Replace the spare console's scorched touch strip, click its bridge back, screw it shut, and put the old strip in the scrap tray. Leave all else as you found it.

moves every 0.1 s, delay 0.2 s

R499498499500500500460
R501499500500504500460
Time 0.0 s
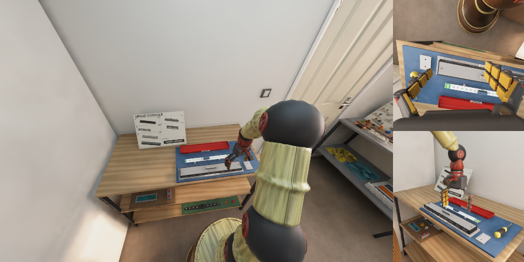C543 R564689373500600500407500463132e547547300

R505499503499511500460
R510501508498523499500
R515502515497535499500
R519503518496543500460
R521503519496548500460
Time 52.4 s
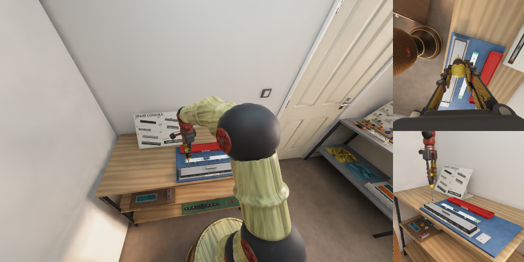C543 R481663377501600500471500596030e520545293

R498509499500504501500
R501505499
hold
hold
hold
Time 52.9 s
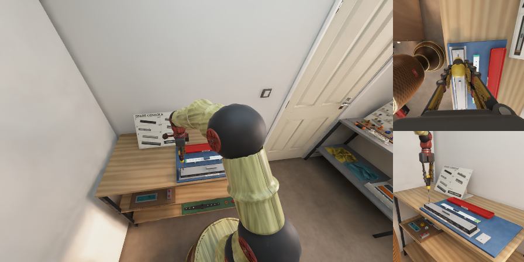C543 R476668376500600500488500599030e518546295

hold
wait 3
R503499500
hold
hold
hold
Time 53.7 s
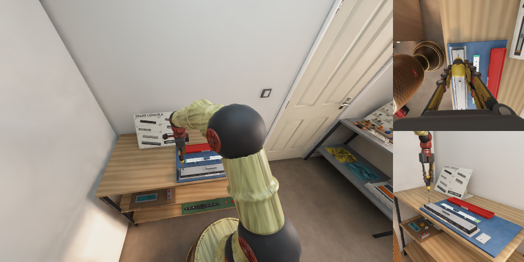C543 R476668376500600500488500599030e518546295

R500500499
R499501499
R498503498500499500500
R497503498500498501500
R498503498
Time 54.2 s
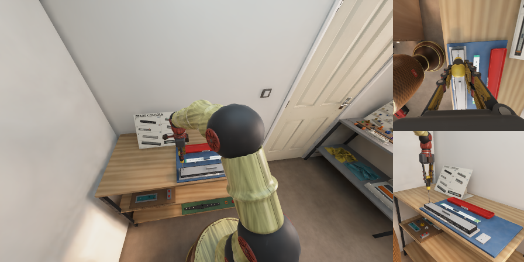C543 R475669376500600500488500599030e518547296

R500501499
hold
hold
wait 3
R501503499
R501506499500496500500
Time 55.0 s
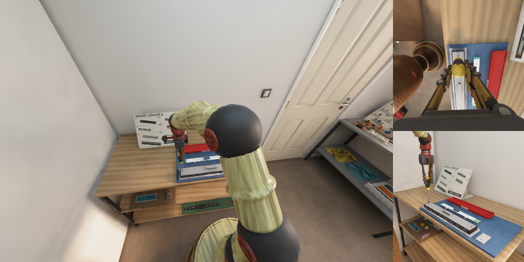C543 R474671375500600500487500599030e517547296

R501505501500477500500
R501501502500456500500
R500501502500446500500
R499501501501444500500
R499501501501444500500
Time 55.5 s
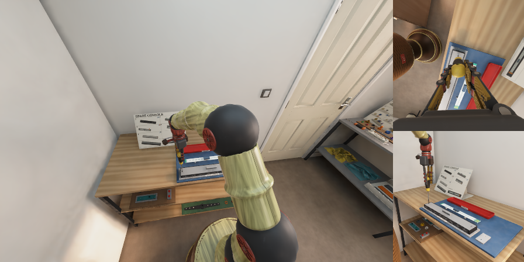C542 R474672377499600499437500578030e516548298

R499501500501444500500
R499501500501444500500
R499501499500448500500
R500501500500467500500
R501501499501488500500
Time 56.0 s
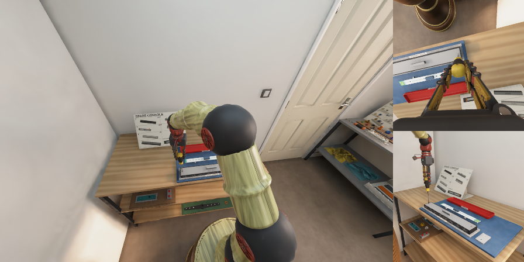C542 R472672377500600499401500487030e516549299

hold
hold
R501501499501478500500
R499501498500456500500
R499501497500449500500
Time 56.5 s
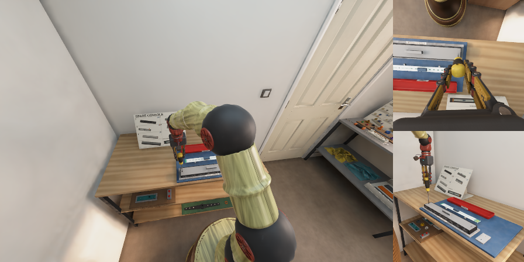C542 R472672377500600499407499464030e515548298

R500501497501448500500
R501501496501448501500
R501501496500448501500
R501501496500448500500
R501501496500447500500
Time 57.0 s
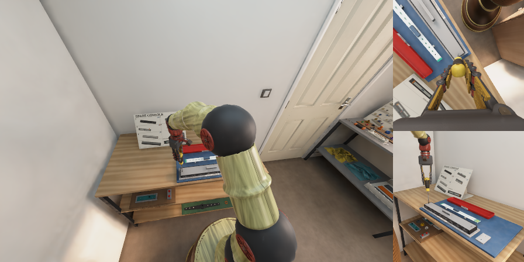C542 R471672375500600499476499403030e515548298

R502501496500447500500
R503501496500448501500
R504501496500448501500
R505501497500448501500
R505501497500448500500
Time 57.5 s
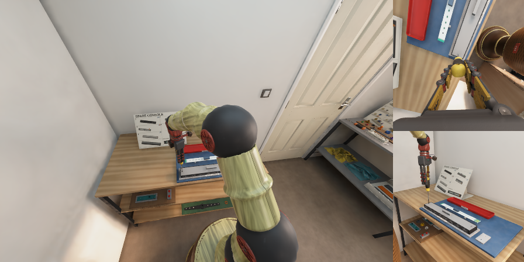C542 R471672374500600500568500426030e516548297

R504501498500448500500
R504501499500448500500
R505501499500452500500
R504497499500473500500
R502493498500499500500
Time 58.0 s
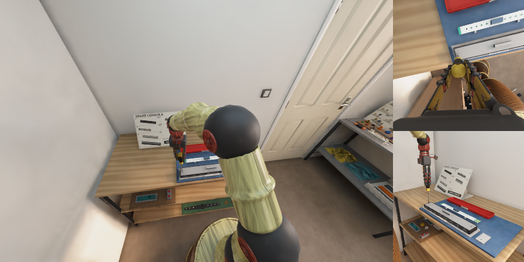C542 R473672374500600500599500512030e517547296

R500493498500527499500
R498495499500547499500
R497498500500555500500
R498498501501556500500
R499498501501557500500
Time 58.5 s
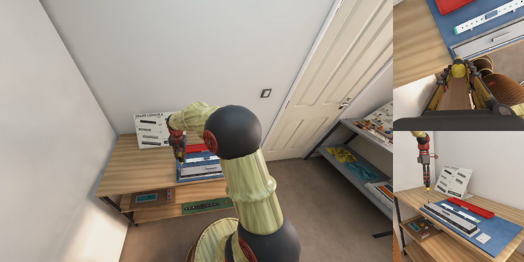C543 R472671373500600499592499460030e517547295

R499498501500557500500
R499498502500557500500
R500498503500557500500
R501498502500557500500
R502498502500557500500
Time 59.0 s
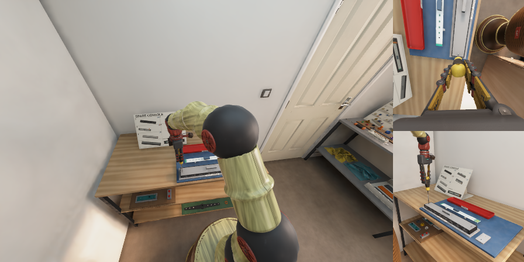C543 R471671375500600500509500400030e516548296

R502498503501557500500
R503498503501557500500
R504499502500556500500
R504499501500556500500
R504498501500557500500
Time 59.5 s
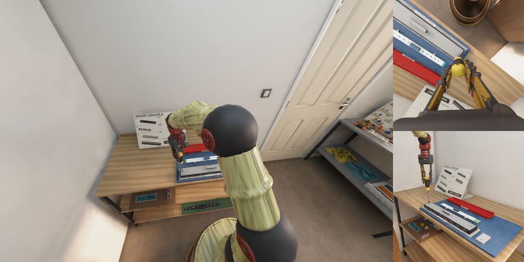C543 R472671376500600500417500445030e516548297

R505497500500557500500
R505498499500557500500
R505498499500557500500
R505498498500557500500
R504498498501557500500
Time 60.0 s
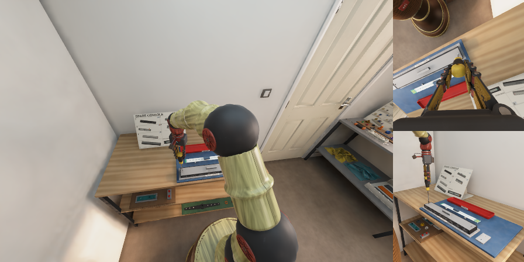C543 R473671376500600500412500547030e517548297

R504499497501557500500
R503498496500553500500
R502498497500533500500
R501498499500512500500
hold
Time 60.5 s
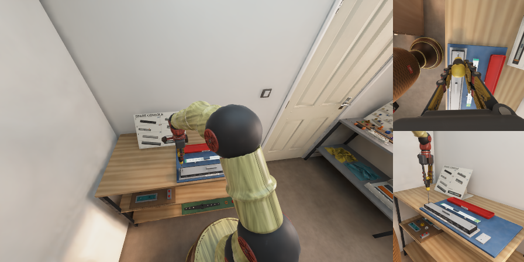C543 R474671375500600500484500599030e517547296

hold
R502503500
R502506500500496500500
R501505501500476500500
R500501502500454500500
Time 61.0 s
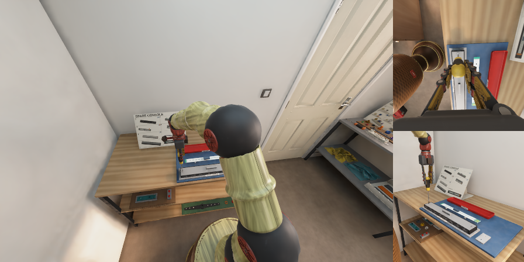C543 R474672376500600500484500599030e517548297

R499501501500444500500
R499501501500442500500
R499501500500442501500
R499501499500442501500
R498501499500441500500
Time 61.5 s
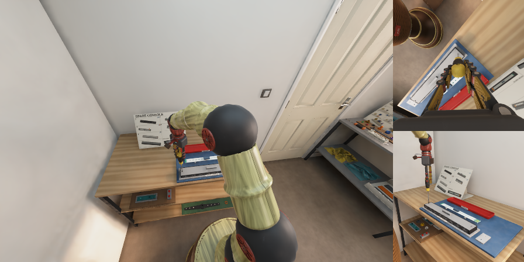C543 R473672377500600500409500542030e516548298

R498501498500441500500
R499501497500441500500
R499501497500442500500
R500501496500442500500
R500501496500441500500
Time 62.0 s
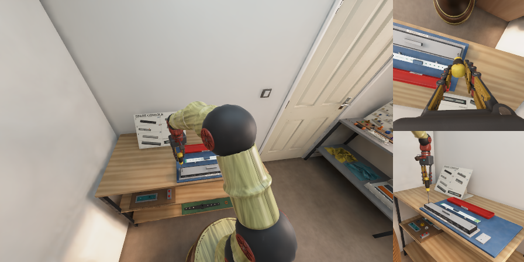C542 R471672376499600500421499439030e516548298

R501501496500441500500
R501501496500442500500
R502501495500442500500
R503501495501441500500
R504501496501441500500
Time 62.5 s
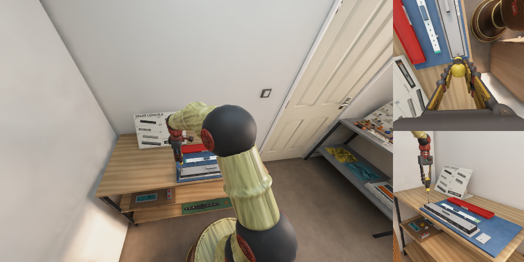C542 R471672375500600499517499402030e516548297

R504501497500441500500
R505501498500441500500
R505501498501442500500
R505501498501442500500
R505501499501446500500
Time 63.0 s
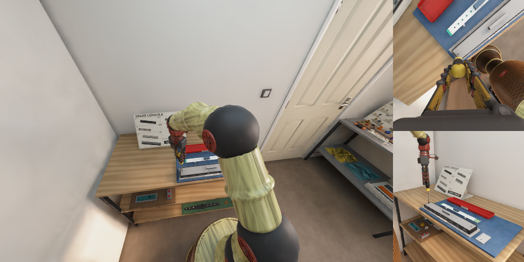C543 R472672373500600499595500470030e516548296

R503497500500469500500
R501493499500498499500
R500493499501527499500
R499495498501547500500
R498497499500555500500
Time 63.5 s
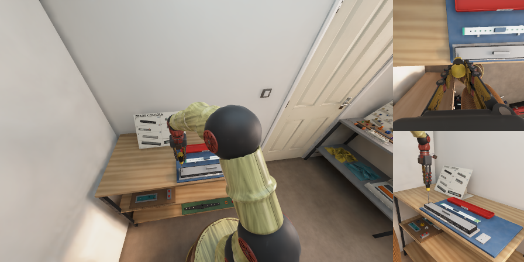C543 R473671373501600500600499500030e517547294

R498498500500556500500
R498498502500556500500
R499498502500557500500
R499498502500557500500
R500499501501557500500
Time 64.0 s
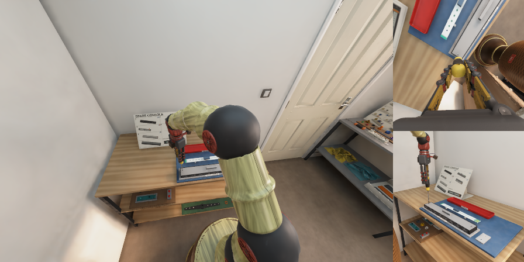C543 R471670374500600499550499413030e516547296

R501498502501557500500
R502498502500557500500
R502498503500557500500
R502499503500557500500
R503498502500557500500
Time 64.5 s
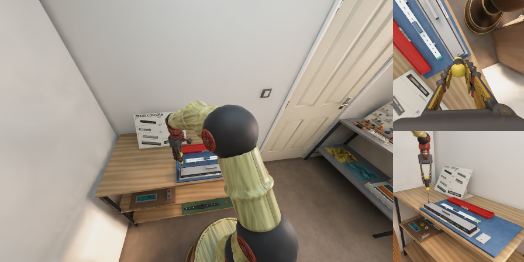C543 R471671375500600500447500415030e516548297

R504498502500556500500
R505498501500556500500
R505498500500557500500
R505498499501557500500
R505498499501557500500
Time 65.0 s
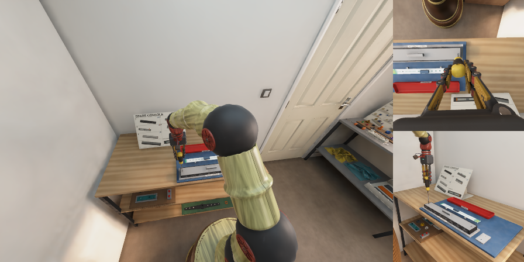C543 R472671376500600500400500506030e516548297

R505498498500557500500
R504498498500557500500
R504498498500557500500
R503498497500553500500
R503498497500533500500
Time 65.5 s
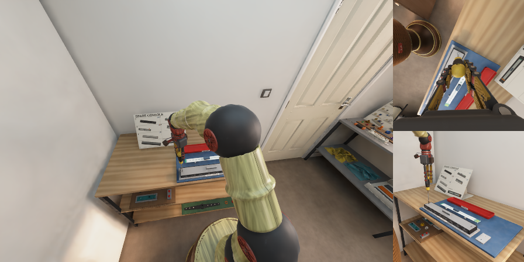C543 R474670376500600500458500591030e517547296

R502499498500512500500
hold
hold
R502498500
R503499500
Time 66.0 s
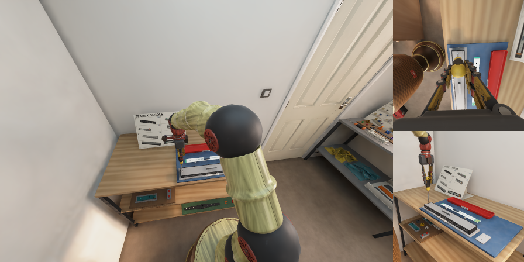C543 R474671375500600500486500599030e517547296

R503502500
R501505500500496500500
R500504501500476500500
R499504502500454500500
R499504502500444501500
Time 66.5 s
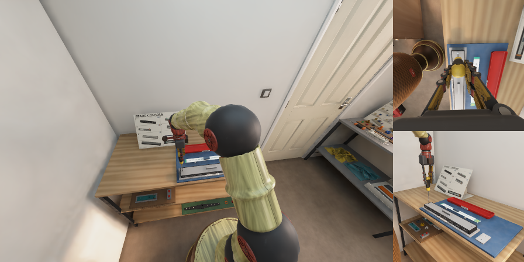C542 R474671377500600500472500596030e517548297

R498504501500442501500
R498504500500442501500
R497504499500442500500
R497504498500441500500
R498504498500441500500
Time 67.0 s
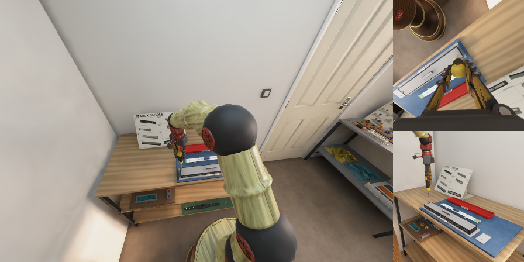C542 R472671378500600500402500522030e516548298

R498504497500442501500
R499504496500442500500
R499504495500441500500
R500504494500441500500
R501504494500441500500
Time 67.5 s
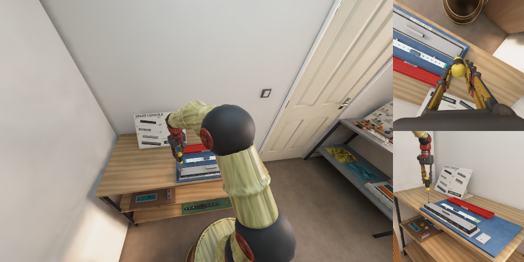C542 R470671377500600499436499423030e515549299

R502504494500441500500
R503504494500442500500
R504504495500442500500
R505504495501441500500
R505504496501441500500
